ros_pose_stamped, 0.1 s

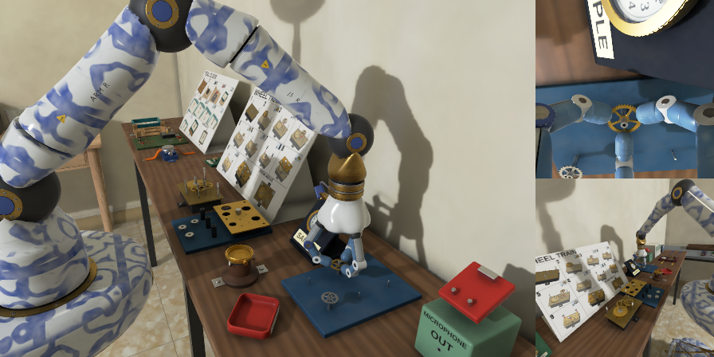R 550 -149 888, 0 0 -100, 82 -57 0, 26, tips 0 -22 133, 18 10 133, -18 10 133. Base. Camera 189 -604 1303, 39 84 -38, 90 -43 -1
pose: {position: {x: 0.5500, y: -0.1486, z: 0.8884}, orientation: {x: 0.886, y: 0.463, z: 0.000, w: 0.001}}
gripper: {position: 0.0264}
thumb: {thumb_x: 0.0000, thumb_y: -0.0222, thumb_z: 0.1329}
index: {index_x: 0.0184, index_y: 0.0103, index_z: 0.1331}
middle: {middle_x: -0.0179, middle_y: 0.0098, middle_z: 0.1332}
base: {forward: 0.0000, left: 0.0000, turn_left: 0.000}

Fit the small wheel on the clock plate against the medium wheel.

pose: {position: {x: 0.5499, y: -0.1485, z: 0.8878}, orientation: {x: 0.886, y: 0.463, z: -0.001, w: 0.000}}
gripper: {position: 0.0234}
thumb: {thumb_x: 0.0000, thumb_y: -0.0228, thumb_z: 0.1318}
index: {index_x: 0.0159, index_y: 0.0088, index_z: 0.1307}
middle: {middle_x: -0.0165, middle_y: 0.0095, middle_z: 0.1314}
base: {forward: 0.0000, left: 0.0001, turn_left: 0.000}
